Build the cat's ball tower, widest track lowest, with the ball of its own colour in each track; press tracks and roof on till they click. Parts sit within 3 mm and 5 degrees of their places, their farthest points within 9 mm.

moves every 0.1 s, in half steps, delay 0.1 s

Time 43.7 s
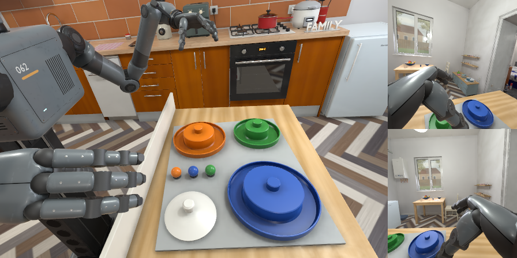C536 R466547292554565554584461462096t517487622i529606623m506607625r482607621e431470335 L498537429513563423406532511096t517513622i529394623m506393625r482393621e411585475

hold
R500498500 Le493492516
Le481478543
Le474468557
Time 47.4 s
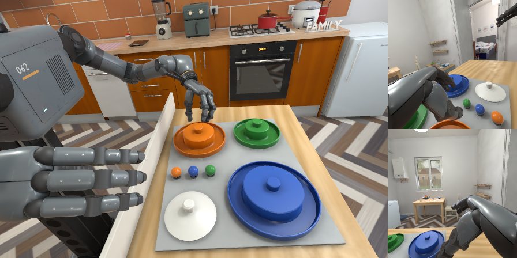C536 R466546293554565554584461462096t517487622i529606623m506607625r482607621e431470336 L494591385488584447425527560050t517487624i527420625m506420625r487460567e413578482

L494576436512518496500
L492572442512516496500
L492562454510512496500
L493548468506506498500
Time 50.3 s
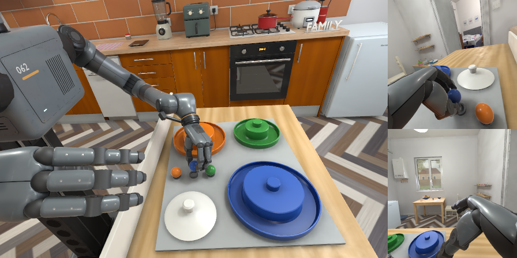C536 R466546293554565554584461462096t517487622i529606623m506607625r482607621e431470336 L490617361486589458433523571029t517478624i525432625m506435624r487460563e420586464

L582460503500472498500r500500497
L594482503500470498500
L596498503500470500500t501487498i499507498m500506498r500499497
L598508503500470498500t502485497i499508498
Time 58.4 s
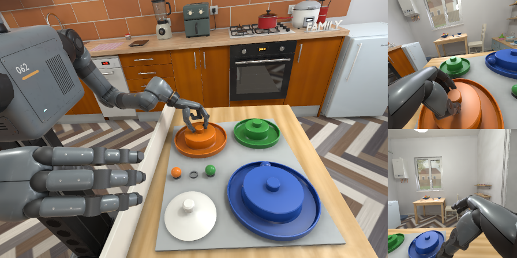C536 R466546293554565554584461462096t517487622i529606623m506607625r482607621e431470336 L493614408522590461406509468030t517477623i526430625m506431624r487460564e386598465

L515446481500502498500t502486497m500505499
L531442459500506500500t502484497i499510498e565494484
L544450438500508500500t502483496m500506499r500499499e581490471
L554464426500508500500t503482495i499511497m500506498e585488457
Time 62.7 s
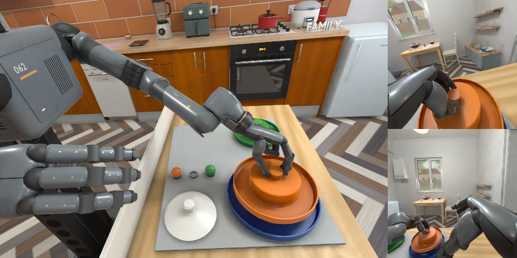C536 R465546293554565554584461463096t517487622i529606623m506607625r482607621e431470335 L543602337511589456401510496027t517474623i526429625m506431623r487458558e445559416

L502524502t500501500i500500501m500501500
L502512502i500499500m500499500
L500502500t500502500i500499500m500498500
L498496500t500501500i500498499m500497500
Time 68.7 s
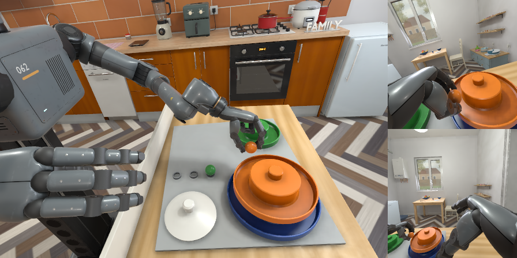C536 R466546293554565554584461462096t517487622i529606623m506607625r482607621e431469336 L535600359522590461402522496028t517479624i525432625m506435624r487458557e442569448

L532530499
L512524502500500496500
Lt501486497i499507498m500507497
Lt501489498i500506499m500506498
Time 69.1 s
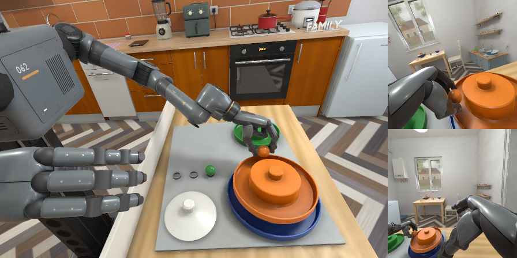C536 R466546292554565554584461462096t517487622i529606623m506607625r482607621e431469335 L542604359523589461403524499028t517479624i525432625m506435624r486457556e444567443

hold
L500502498
L500510496
L498518492
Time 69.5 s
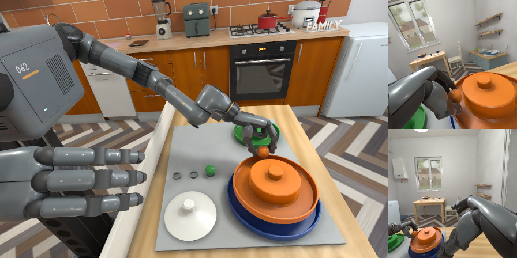C536 R466546293554565554584461462096t517487622i529606623m506607625r482607621e431469335 L542605359523589461403525499029t517479624i525432625m506435624r486457556e444567442

L498526492
L500526494t501491498i500504499m500505498
L500522498t500497500i500501500m500502500
L500516498t500501500i500499500m500499500
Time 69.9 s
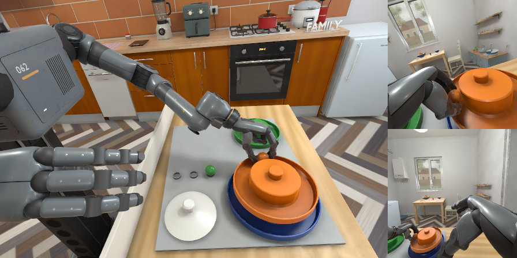C536 R466546292554565554584461462096t517487622i529606623m506607625r482607621e431469335 L542610357523589461403524499029t517479624i525432625m506435624r486457556e443569440

L500510500t500501500i500499500
Lt500501500i500498500m500498500
L500502500t500502500i500497500m500497500
Lt500504500i500496500m500496500
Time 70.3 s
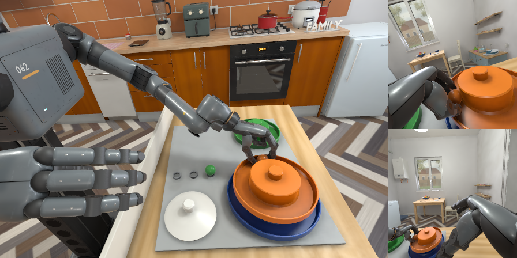C536 R466546293554565554584461462096t517487622i529606623m506607625r482607621e431469335 L542612357523589461403525499033t517481624i526430625m506433625r486457556e442570439

hold
Lt500505500i500499500
Lt500505500
Lt500505500
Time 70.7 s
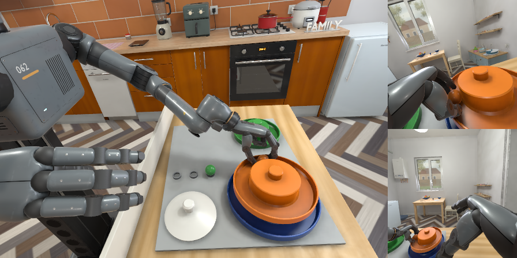C536 R466546293554565554584461462096t517487622i529606623m506607625r482607621e431469335 L542612357523589461403525499037t517482624i526427625m506430625r486457556e442570439

Lt499505500
Lt499505500
Lt499505500
hold
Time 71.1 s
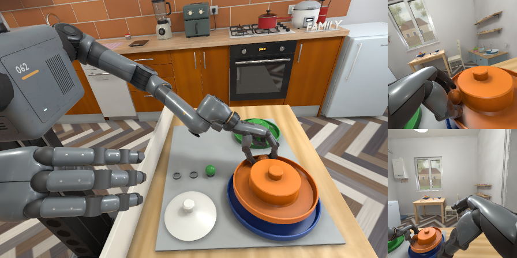C536 R466546293554565554584461462096t517487622i529606623m506607625r482607621e431469335 L542612357523589461403525499039t517484624i526427625m506430625r486457556e442570439

hold
hold
hold
hold
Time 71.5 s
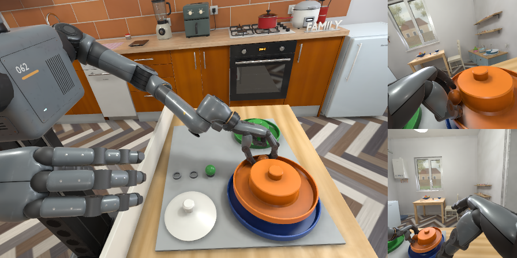C536 R466546293554565554584461462096t517487622i529606623m506607625r482607621e431469335 L542612357523589461403524499039t517484623i526427625m506430625r486457556e442570439

L498482502t499504500
L498460508t499507500i500496500m500494500r500501502
L501448524498496502500i501493500m500490500r500502506
L501452544496490504500t500499500r500502508e507484542
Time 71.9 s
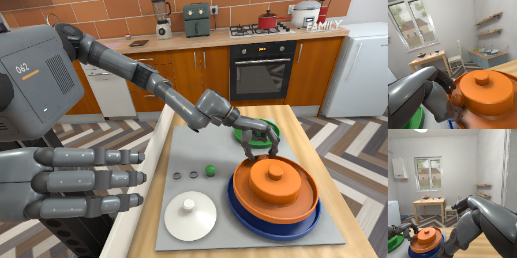C536 R466546292554565554584461462096t517487622i529606623m506607625r482607621e431469335 L542606358523589461403524498047t516489624i526425625m506427625r487458557e443569441

L502466570496486506500
L505484592496482506500r500500504
L503498602494480506500r500500503
L503500604494480508500t500499500
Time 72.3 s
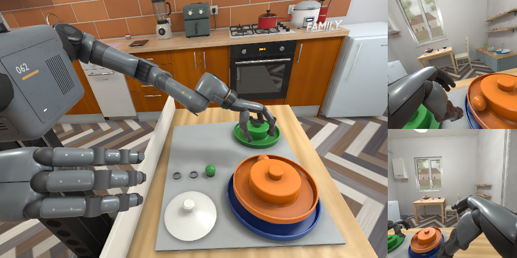C536 R466546292554565554584461462096t517487622i529606623m506607625r482607621e431469335 L542600375524589461403520486051t517487624i527420625m506420625r487460565e442568452

L503498602494482508500e480498559
L503498602494482506500e480494557
L505498602494480506500e478496551
L505500598494480508500e477496545
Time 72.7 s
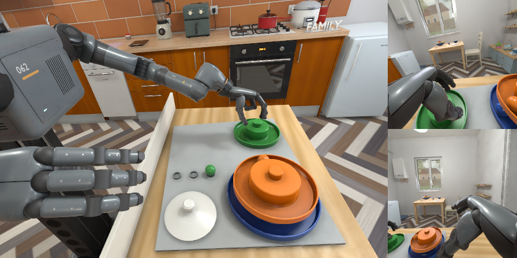C536 R466546293554565554584461462096t517487622i529606623m506607625r482607621e431469335 L543600398525588460405514471050t517487624i527420625m506420625r487460567e437568465

L505502588494484506500e481496537
L504508572496486506500e483496527
L505516542
L508524514
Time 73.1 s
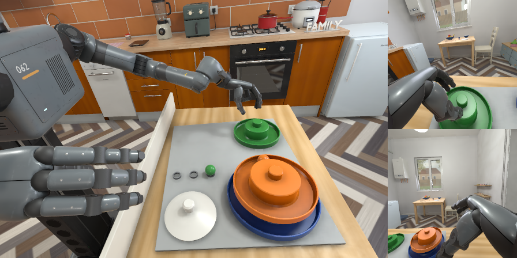C536 R466546293554565554584461463096t517487622i529606623m506607625r482607621e431469335 L544601416526588460409508459050t517487624i527420625m506420625r487460567e433567473

L506518502500498500500
hold
hold
hold
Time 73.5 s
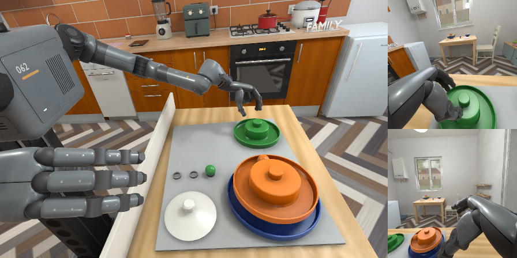C536 R466546292554565554584461462096t517487622i529606623m506607625r482607621e431469335 L545604416526588460409508458050t517487624i527420625m506420625r487460567e432568472

hold
L510514492t500497500i500503500m500503500
L521528483t500493499m500504499
L523534479t502475495i499513498m500512497r500500498
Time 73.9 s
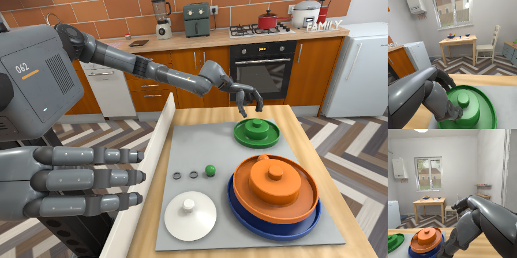C536 R466546293554565554584461462096t517487622i529606623m506607625r482607621e431469335 L547606415526588460409508458048t517486624i526422625m506421625r487460567e433569471

L519536479t500497500i500504500m500504500r500500501
L513532484t500499501i500505500m500504501r500500501
L510524488t499503502i500503500m500502501r500500501
L508526492t500505501i500505500m500504500
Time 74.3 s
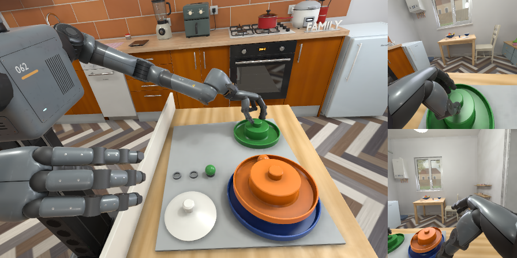C536 R466546293554565554584461462096t517487622i529606623m506607625r482607621e431469335 L550612411526588460409508459032t517477623i526429625m506428625r487460567e436570464

L508518496i500502500m500505500
L504512498i500499500m500504500
Li500498500m500503501
Lm500503501
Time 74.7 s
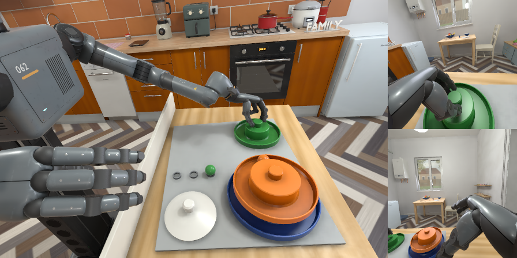C536 R466546293554565554584461462096t517487622i529606623m506607625r482607621e431469335 L552614411527588460409509458034t517482623i526430625m506433624r487460567e436571462

Lm500504501
Lm500504500
Lm500505500
hold
Lm500505500
L498508496m500505500
L498486496500500502500t500496500i500501500m500501500
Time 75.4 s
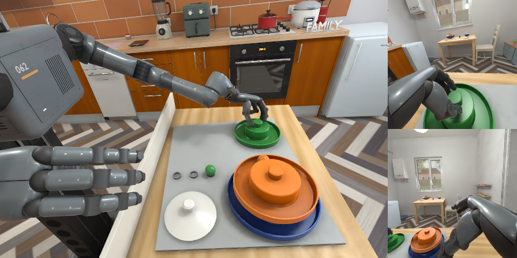C536 R466546293554565554584461462096t517487622i529606623m506607625r482607621e431469335 L552614411527588461410509458034t517482624i526430625m506435625r487460567e436571462

L500460492500500500500t502473494i499512497m500512495r500500498
L499430482498504498500t505454482i498523493m500521489r500500497e513474516
L495418468498510500500t506450476i498524491m500526485r500500497
L492420448500512500500t506450474i498523490m500528483r500500497
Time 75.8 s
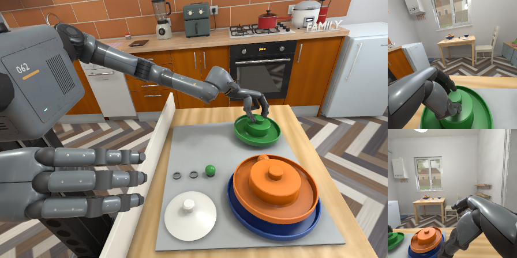C536 R466546292554565554584461462096t517487622i529606623m506607625r482607621e431469335 L552606408527588460409509459027t517478623i525434624m506435625r487460565e438568464

L494428432500512502500t507449472i498525489m500530482r500500497
L493438420500514502500r500500497
L493444414500514500500i498522491r500500497
L491450412500512500500
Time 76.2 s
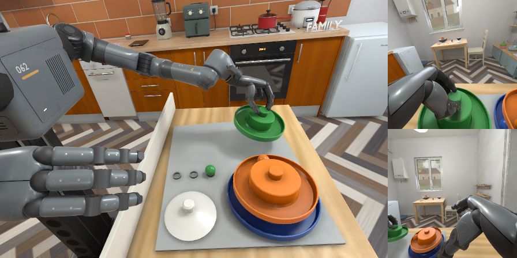C536 R466546293554565554584461462096t517487622i529606623m506607625r482607621e431469335 L550590394522588457406508468024t517475623i525436623m506434625r487460561e443562460

L489456412500512500500t507451473m500532481r500499497e527474457
L489460406500514500500e524472453
L491464406500514500500e522474445
L491470406500512500500r500499499e518476441
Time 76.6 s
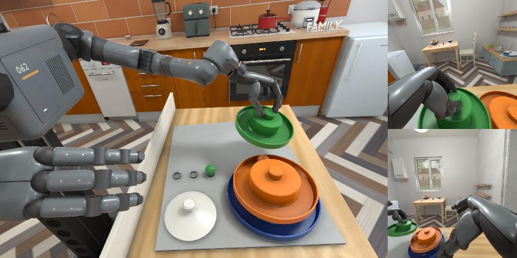C536 R466546293554565554584461462096t517487622i529606623m506607625r482607621e431469335 L548581375518588456403508478024t517475623i525436623m506433626r487459558e448557450

L491476404500512500500
L489482402500514500500
L489490404500512500500
L491506412498512500500
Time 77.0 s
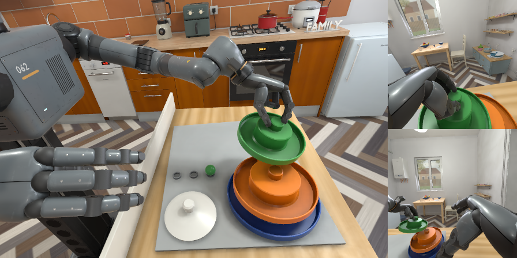C536 R466546292554565554584461462096t517487622i529606623m506607625r482607621e431469335 L546575353513588454401508488024t517475623i525436623m506433626r487458557e452552436

L491522424500510500500
L494532452500506500500
L497530476
L500520496
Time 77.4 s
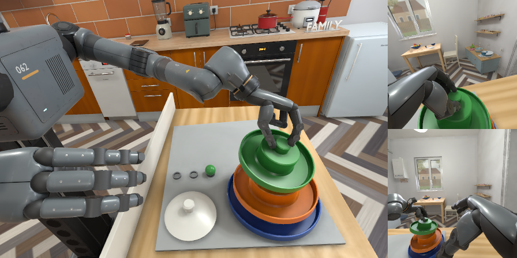C536 R466546292554565554584461462096t517487622i529606623m506607625r482607621e431469335 L544579337509588454400508495024t517475623i525436623m506433626r487458557e451550422

hold
hold
hold
L500500500498500498500
